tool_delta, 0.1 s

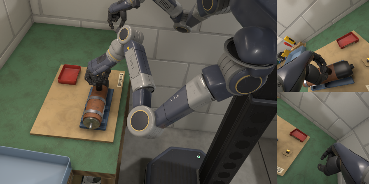R -54 628 1058, -5 100 1, -99 -6 14, 6, tips 15 32 125, 16 62 125, 6 44 75, -10 40 66, -21 39 59. L -102 697 763, 1 100 1, 99 -1 15, 21, tips 14 -28 124, 24 -64 125, 5 -64 125, -10 -42 56, -22 -42 51. Base. Camera 1685, 5 70 71, 100 -8 0

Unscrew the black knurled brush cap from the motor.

R499500500500500500500t500500500i500500500m500500500r500500500l500500500 L501500500501498468485t505478493i498512496m500509497r499499499l501501501 B500500500
